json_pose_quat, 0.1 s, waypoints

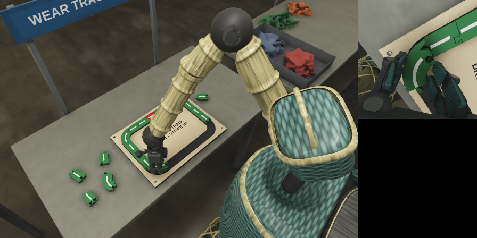R 528 71 63, 0 0 -100, 63 -77 0, 51. Base. Camera 83 425 1090, 42 -47 -78, -75 -67 0
{"arm": {"position": [0.528, 0.071, 0.063], "rotation": [0.002, 0.942, 0.336, -0.001], "gripper": 0.051}, "base": [0.000, 0.000, 0.000]}

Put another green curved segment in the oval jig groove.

{"arm": {"position": [0.528, 0.071, 0.064], "gripper": 0.043}, "base": [0.000, 0.000, -0.001]}
